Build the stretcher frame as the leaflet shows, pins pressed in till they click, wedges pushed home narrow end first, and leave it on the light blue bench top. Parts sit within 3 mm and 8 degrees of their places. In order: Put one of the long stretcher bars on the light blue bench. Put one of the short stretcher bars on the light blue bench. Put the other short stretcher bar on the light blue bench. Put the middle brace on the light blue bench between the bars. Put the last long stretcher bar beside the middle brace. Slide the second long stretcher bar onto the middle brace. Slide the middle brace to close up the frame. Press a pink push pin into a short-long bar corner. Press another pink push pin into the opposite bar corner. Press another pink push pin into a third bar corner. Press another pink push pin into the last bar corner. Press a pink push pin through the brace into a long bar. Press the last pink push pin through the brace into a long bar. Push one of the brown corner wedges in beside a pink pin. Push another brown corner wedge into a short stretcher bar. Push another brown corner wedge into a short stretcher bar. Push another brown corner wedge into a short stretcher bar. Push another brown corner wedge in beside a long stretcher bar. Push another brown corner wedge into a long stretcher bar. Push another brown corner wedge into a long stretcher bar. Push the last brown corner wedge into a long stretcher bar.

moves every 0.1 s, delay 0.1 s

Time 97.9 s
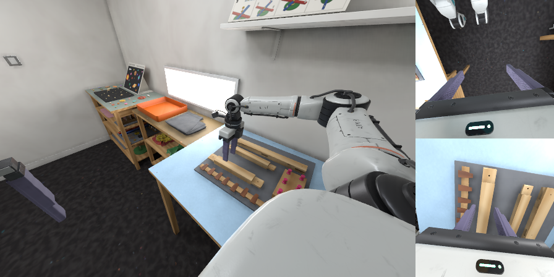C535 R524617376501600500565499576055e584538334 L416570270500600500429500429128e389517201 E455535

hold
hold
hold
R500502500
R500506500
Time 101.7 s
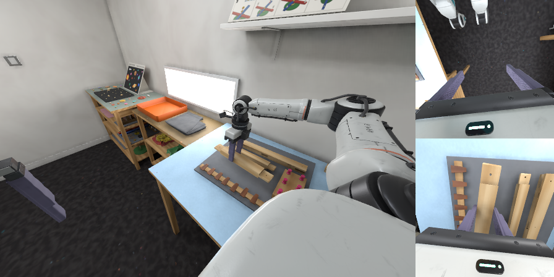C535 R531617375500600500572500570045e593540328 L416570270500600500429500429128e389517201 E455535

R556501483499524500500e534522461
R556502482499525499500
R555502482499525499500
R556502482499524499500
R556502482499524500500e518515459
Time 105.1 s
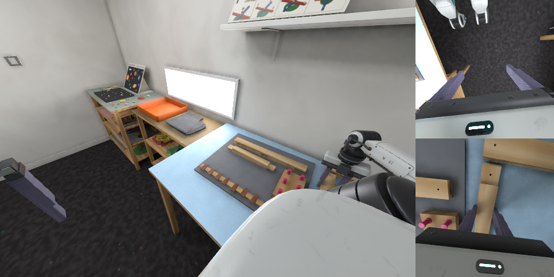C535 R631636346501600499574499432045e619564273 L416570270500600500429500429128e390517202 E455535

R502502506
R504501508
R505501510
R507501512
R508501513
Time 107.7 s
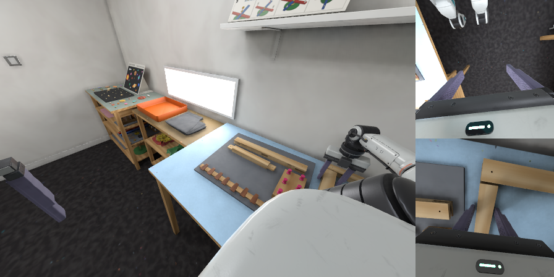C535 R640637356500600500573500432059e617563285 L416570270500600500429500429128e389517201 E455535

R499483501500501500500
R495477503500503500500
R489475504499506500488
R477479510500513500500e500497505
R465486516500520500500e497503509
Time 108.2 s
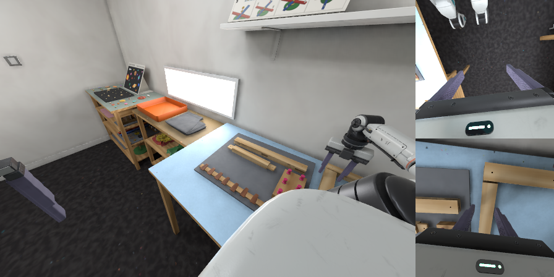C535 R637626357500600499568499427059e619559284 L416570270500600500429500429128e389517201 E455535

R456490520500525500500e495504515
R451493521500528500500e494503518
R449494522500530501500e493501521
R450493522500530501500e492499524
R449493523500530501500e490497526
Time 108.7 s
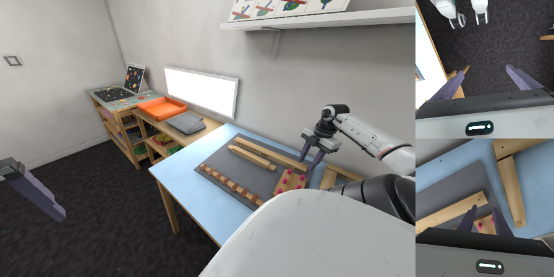C535 R611621368500600500524500403047e616560292 L416570270500600500429500429128e389517201 E455535

R449494522500530500500e489494527
R450493522500530500500e488490528
R450493522500530501500e486488530
R449493523501530501500e484483531
R451494522501529501500e482479531
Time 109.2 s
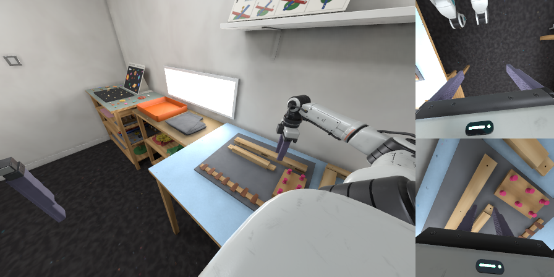C535 R586618379500600499474500403047e609556308 L416570270500600500429500429128e389517201 E455535

R456496520500527501500e481475529
R462499517500523501500
R475502511501515501500
R487503506501507501500
R496504502500503501500
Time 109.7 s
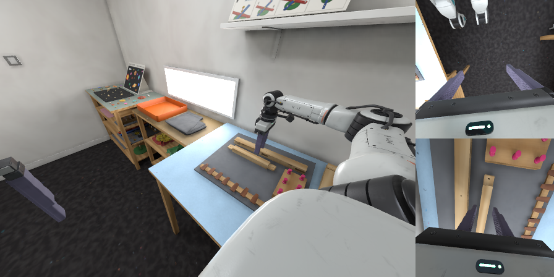C535 R564616389500600500434500425047e600545322 L416570270500600500429500429128e389517201 E455535

hold
R500500500
hold
hold
hold
R500502500
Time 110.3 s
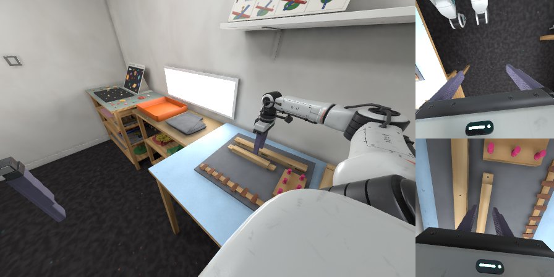C535 R563617389500600500433500426047e599544323 L416570270500600500429500429128e389517201 E455535

R500506500
R500515500
R501524501500499499500
R501527501
R500524501
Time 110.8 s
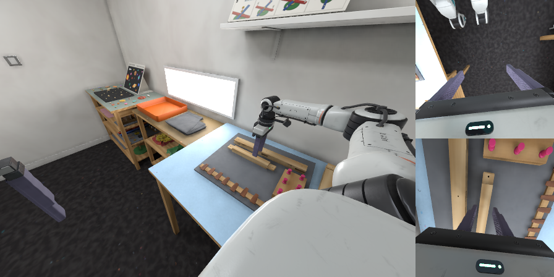C535 R563623389500600500434500425047e598543324 L416570270500600500429500429128e389517201 E455535

R500520500
R501516500
R500511501
R500507500
R500504500
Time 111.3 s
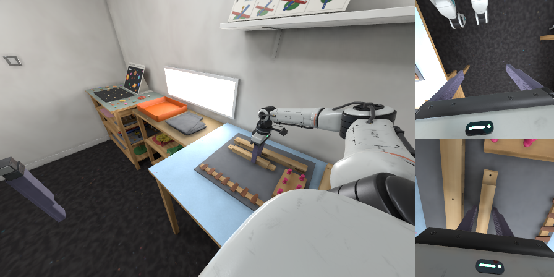C535 R564634389500600500434500425047e596543326 L416570270500600500429500429128e389517201 E455535

hold
hold
R500500500500500500460
R500500500500500500460
R500500500500500500460
R500500500500500500461
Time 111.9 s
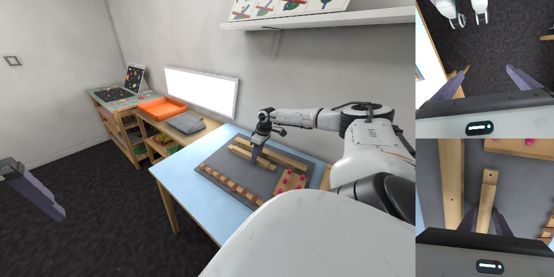C535 R564635389500600500434500425039e595542326 L416570270500600500429500429128e389517201 E455535

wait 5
R500498500
R500495500
R499487500
R500478499
R500470499
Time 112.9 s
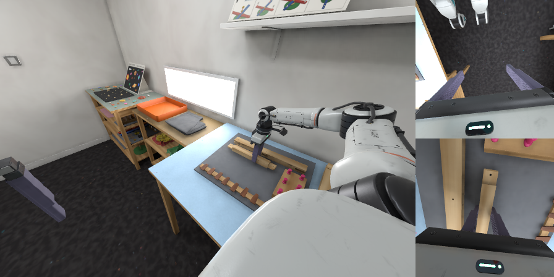C535 R564633389500600500434500425034e596543325 L416570270500600500429500429128e389517201 E455535

R503468498500499500500
R511473492500494500500
R522481484500490500500e520508479
R535490475500485500500
R544497468499480500500
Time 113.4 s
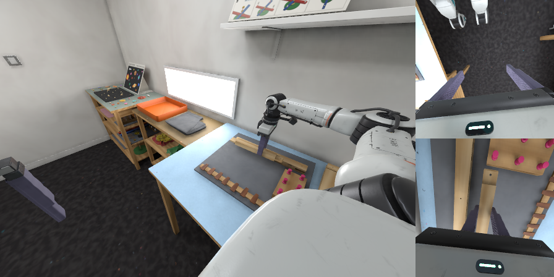C535 R569618386500600501440501420034e603546318 L416570270500600500429500429128e389517201 E455535

R548501464499478500500
R549502463500477500500e523516454
R549502464500477500500e519515453
R549502464499477499500e515509455
R549502464499477499500e512504457
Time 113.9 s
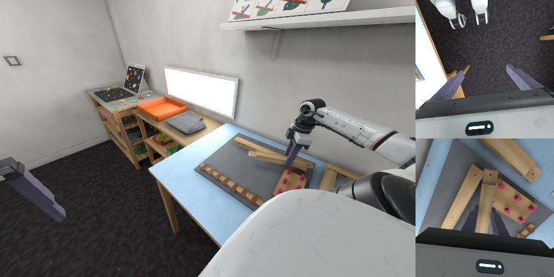C535 R592617369499600501473501404034e617554294 L416570270500600500429500429128e389517201 E455535

R549501464500477499500e509503458
R550501464500477500500e507500458
R549502464500477500500e504499462
R549502464500477499500e502498465
R549502464500477499500e501495469
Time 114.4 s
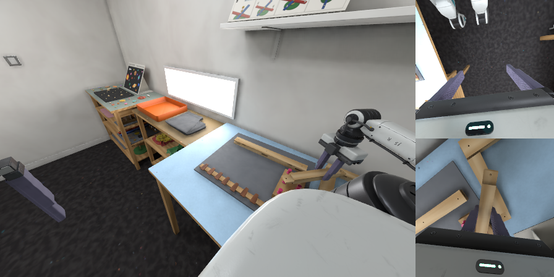C535 R622618347499600501521501402034e621555272 L416570270500600500429500429128e389517201 E455535

R550501463499477499500e500495473
R548501465500478499500e499496476
R540502471500481500500e500486482
R532502476499484500500e502461489
R528502479499486499500e502451496 Le500500500
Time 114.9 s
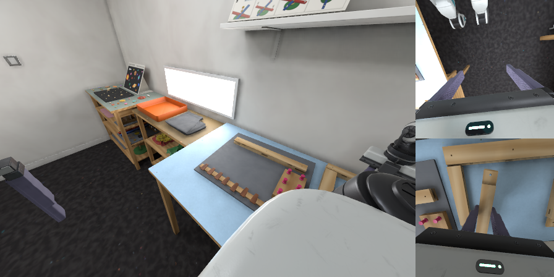C535 R646619330500600501555501417034e621551257 L416570270500600500429500429128e389517201 E455535

R525503482500489499500e500465499
R521505485501491500500e500486500
R513505491500494500500
R504504496
hold
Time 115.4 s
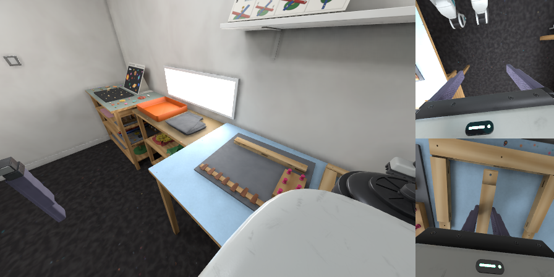C535 R659622320500600501573501431034e622537257 L416570270500600500429500429128e389517201 E455535

R500500500
hold
hold
hold
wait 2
R502504499
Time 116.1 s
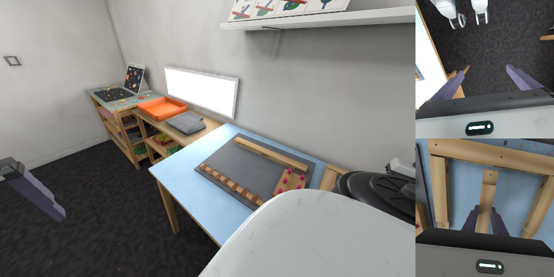C535 R660622320500600500573500432034e622537257 L416570270500600500429500429128e389517201 E455535

R505509498
R510518497
R514525496
R513526496
R510522497500500500500
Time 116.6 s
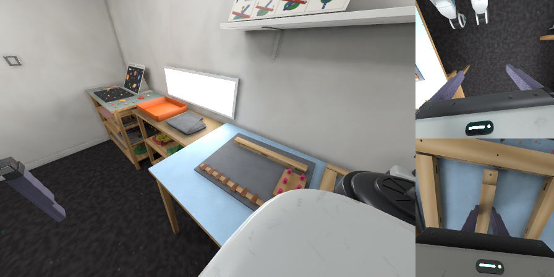C535 R664631318500600500573500432034e622542259 L416570270500600500429500429128e389517201 E455535

R505515498
R502508500
R502503501
R504501503
R505501506
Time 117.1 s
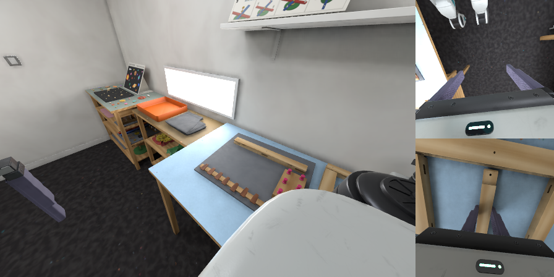C535 R667637318500600500573500432034e623546262 L416570270500600500429500429128e389517201 E455535

R506501508
R508501509
R509501510
R510501511
R510501511
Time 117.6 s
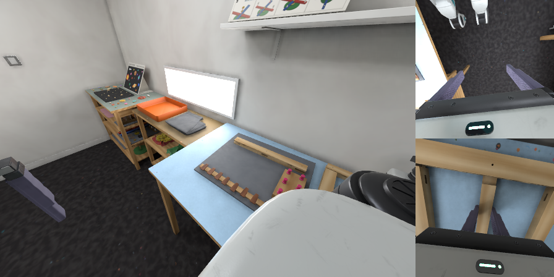C535 R671637323500600501573501432034e623548268 L416570270500600500429500429128e389517201 E455535

R507501507
R504501504
hold
hold
hold
R500502500500500500515
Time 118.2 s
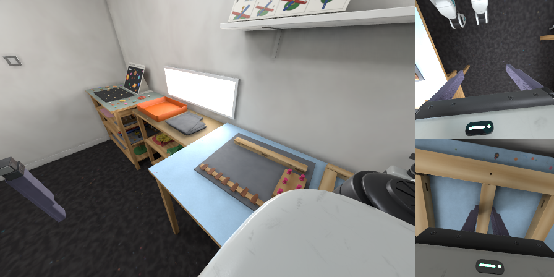C535 R674637325500600500573500432034e622549275 L416570270500600500429500429128e389517201 E455535

hold
hold
hold
R500501500
hold
hold
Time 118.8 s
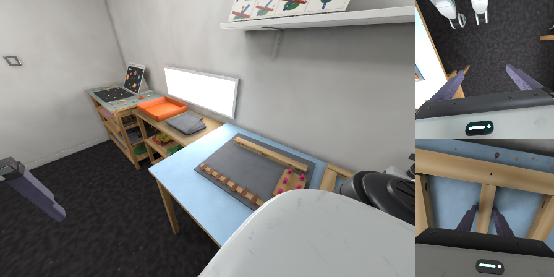C535 R674637325500600500573500432049e622550275 L416570270500600500429500429128e389517201 E455535

hold
R500498500
R500496500
R500488500
R499481501500500500507
R495476504500502500500
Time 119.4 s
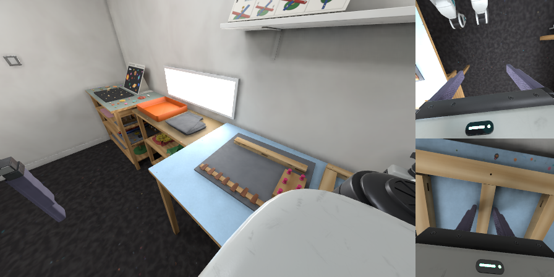C535 R674635325500600500573500432049e622548274 L416570270500600500429500429128e389517201 E455535

R490476508500505501500e501489496
R478481518500510501500
R467488528500514500500
R459492534500517500500
R456495537500519500500e499492513
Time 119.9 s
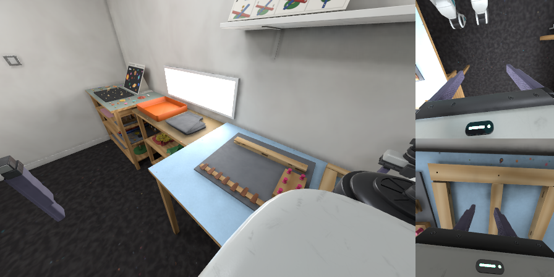C535 R664623333500600501563501422056e622540272 L416569270500600500429500429128e389516201 E455535

R455496537500520501500e498495516
R455496538500520501500e497498520
R455495537500520500500
R455495537500520500500
R455495537500520501500
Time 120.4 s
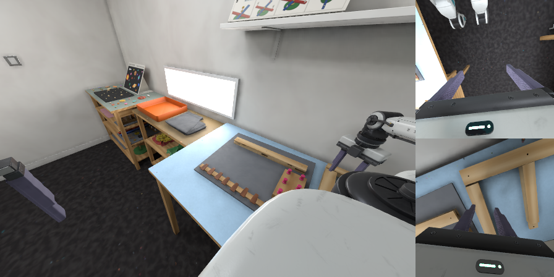C535 R640621353500600500530500405056e621537282 L416570270500600500429500429128e389517201 E455535

R455495537500519501500e491500530
R455495537500519500500e489503532
R455495538500520500500e486504535
R456496538500520500500e483504536
R455496537501520501500e482506535
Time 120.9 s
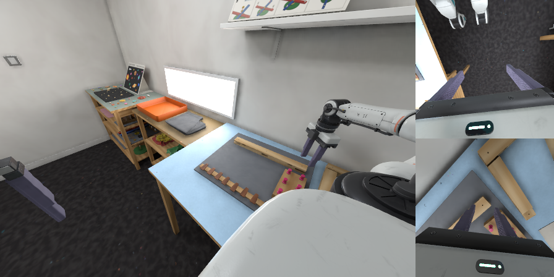C535 R615618374500600500494500400056e615537300 L416570270500600500429500429128e389517201 E455535

R455495537501520500500
R456494537500519500500
R455496537500519500500
R456496537500519500500
R459497534501518500500
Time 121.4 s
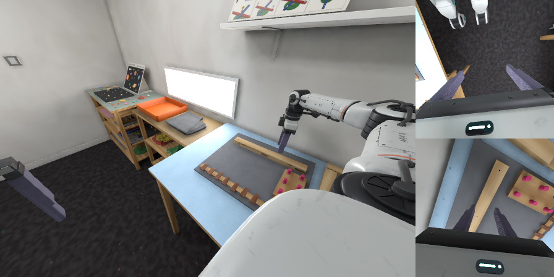C535 R590616394500600500458500409056e602540320 L416570270500600500429500429128e389517201 E455535

R464499529501516500500
R476503520501511500500
R487505511500505500500
R496504505500502500500
hold
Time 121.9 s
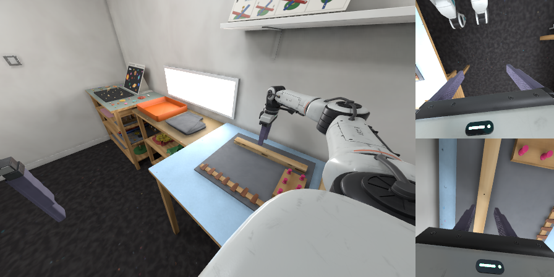C535 R574616407500600500437500422056e586544333 L416570270500600500429500429128e389517201 E455535

hold
hold
hold
R501502501
R502505501
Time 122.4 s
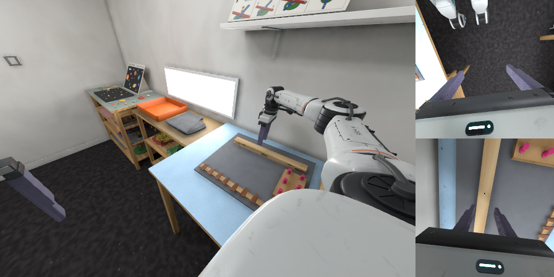C535 R574617407500600500436500423056e585544333 L416570270500600500429500429128e389517201 E455535

R503513502
R503521503501501499500
R502526503
R501526502
R501522501
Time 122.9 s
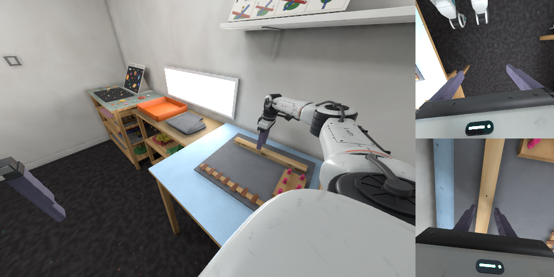C535 R575626409500600501436501423056e583546334 L416570270500600500429500429128e389517201 E455535

R500517500
R500512500
R500508500
R500504500
hold
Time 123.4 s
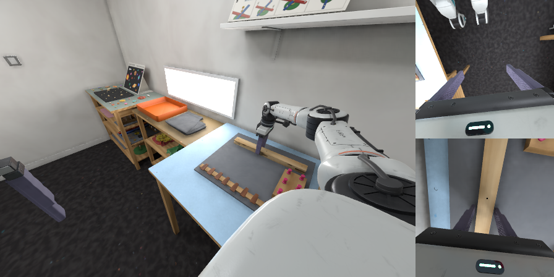C535 R575634409500600501436501423056e581549335 L416570270500600500429500429128e389517201 E455535

R500500500
hold
R500500500500500500460
R500500500500500500460
R500500500500500500460
hold
R500500500500500500460
R500500500500500500490
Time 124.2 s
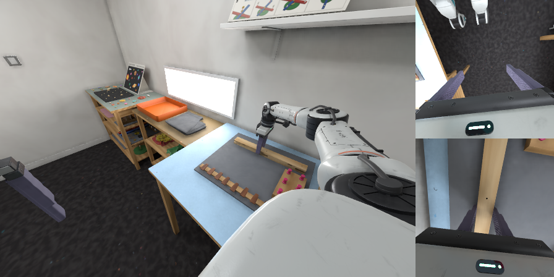C535 R575634409500600501436501423045e581549335 L416570270500600500429500429128e389517201 E455535

R500500500500500500490
R500500500500500500490
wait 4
R500499500
R500496500
R500488500
R500480500
R500472500
R500468499499499500500
R501469493499496500500
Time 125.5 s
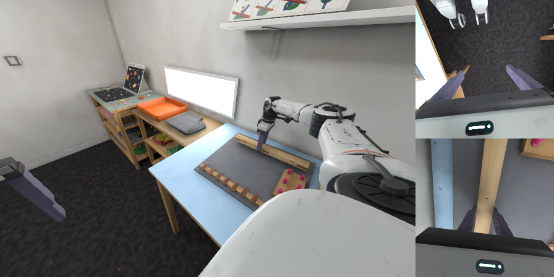C535 R575626409500600501436501423045e583547334 L416570270500600500429500429128e389517201 E455535

R504471486500492500500
R508475475500485501500
R511479464499477501500
R512482457499473500500
R512483454499471500500e536494463
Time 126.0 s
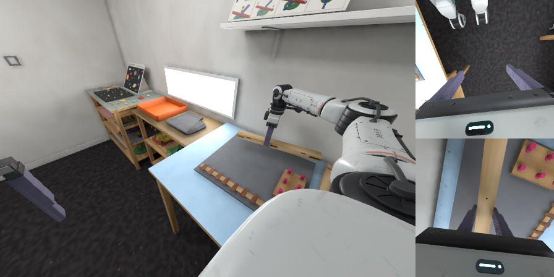C535 R578612398500600501455501410045e597541325 L416570270500600500429500429128e389517201 E455535

R513483453499470500500e532497460
R513484453499470500500e527498461
R514484453498470500500e523497461
R513484453498470500500e520497460
R513484454499470500500e517498460
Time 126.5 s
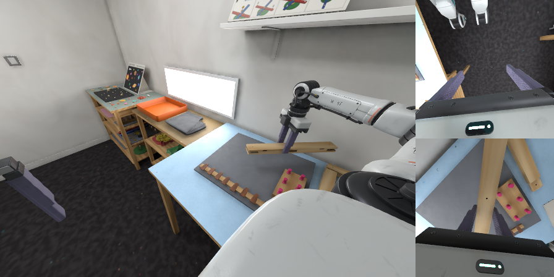C535 R586603373500600501510501401045e614539303 L416570270500600500429500429128e389517201 E455535

R512486458499470500500e513498463
R509494470499470500500e508501474
R505503483499470500500
R501512497499470500500
R500518505499471500500
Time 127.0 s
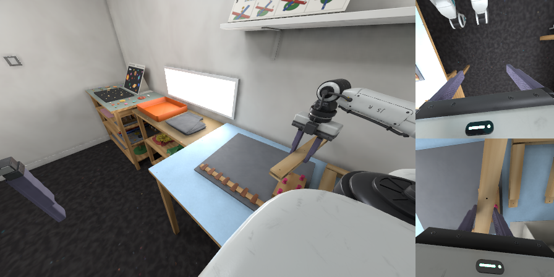C535 R591598355500600501558501419045e620539285 L416570270500600500429500429128e389517202 E455535

R499520510500471500500
R499520511501471499500e498506509
R499520510501471499500
R498519510500472500500
R498517509500475500500
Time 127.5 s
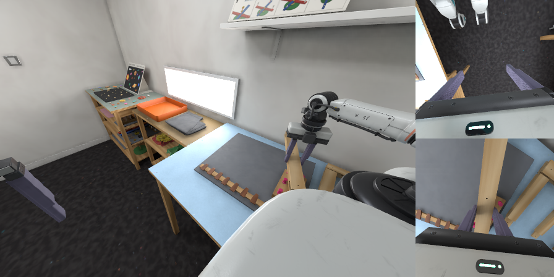C535 R591610359500600500595500468045e619540290 L416570270500600500429500429128e389517201 E455535

R499513507501480500500
R500508504501488500500
R500503502501495500500
hold
hold
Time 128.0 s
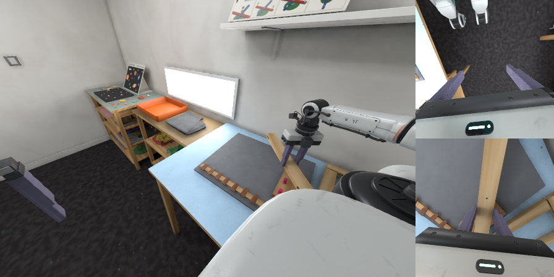C535 R590616362500600500600500499045e618540293 L416570270500600500429500429128e389517201 E455535

hold
B497500500
B489500501
B478500503
B467500505
B457500506
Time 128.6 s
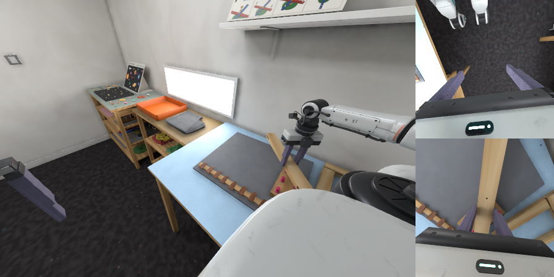C535 R590616362500600499600500499045e619540293 L416570270500600500429500429128e390517201 E455535

B449500506
B442499507
B438499508
B435500508
B435500508
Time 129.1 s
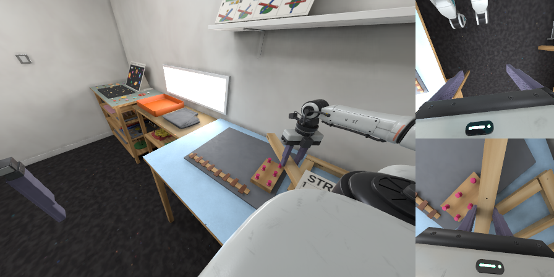C535 R590616362500600500600500499045e618540293 L416570270500600500429500429128e389517201 E455535

B437499508
B440499508
B446500507
B453500506
B462500505
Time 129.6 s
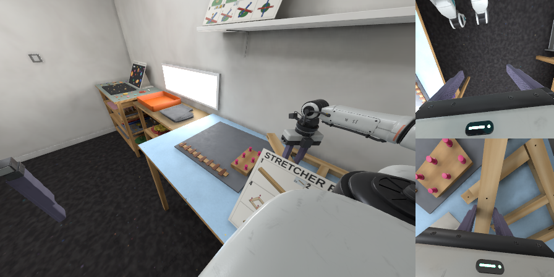C535 R590616362500600500600500499045e618540293 L416570270500600500429500429128e389517201 E455535

B472500504
B483500502
hold
hold
B500500500
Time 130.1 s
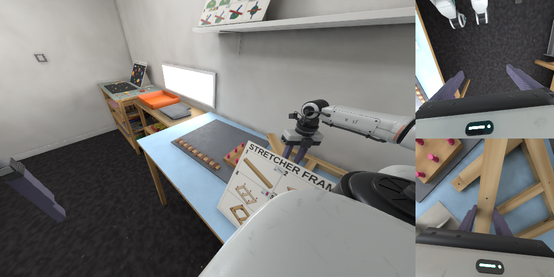C535 R590616362499600500600501499045e618540293 L416570270500600500429500429128e389517202 E455535

R500499497500499500500
R501498491500496500500
R499497479501488500500
R498495466500481500500
R499493453500475500500e509498458
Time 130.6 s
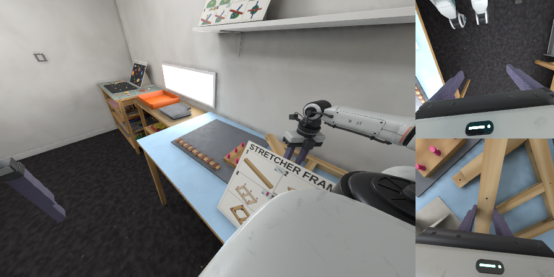C535 R590616358500600500600500508045e619539289 L416570270500600500429500429128e389517201 E455535

R499493446500470501500e507499451
R498494444499470501500e504496448
R498496447499472500500e499495453
R499499460499478500500e498495462
R499502474499486500500e497485477
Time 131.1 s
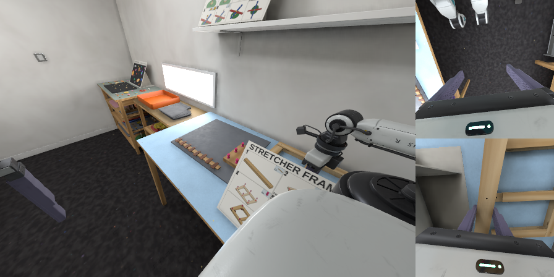C535 R590612330500600500582500557045e622537263 L416570270500600500429500429128e389517201 E455535

R500504487499493500500e497482493
R500503495e498488500
Re499494501
hold
hold
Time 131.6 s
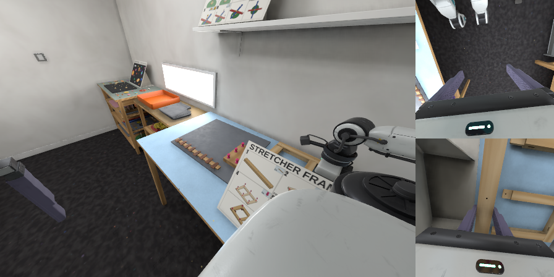C535 R589614323500600499574500567045e621531257 L416570270500600500429500429128e389517201 E455535

hold
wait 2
R500504501
R501511503
R502523506501500501500
R504532508e502511511
